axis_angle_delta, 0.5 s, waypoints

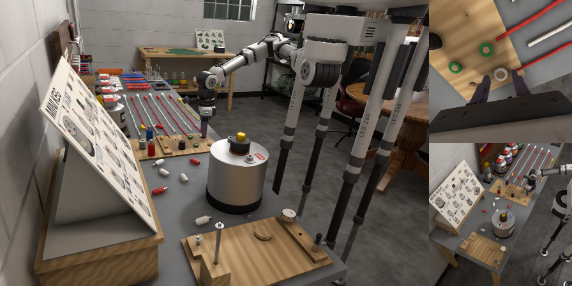R 445 -361 38, 1 0 -100, -50 -87 -1, 45. Base. Camera 1104 533 518, -57 -70 -43, -80 60 7

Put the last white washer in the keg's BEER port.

position: -0.1 0.0 -0.9; rotation: 0.21 0.09 0.97 0.1; gripper: 3.8
base: 0.0 0.0 0.0
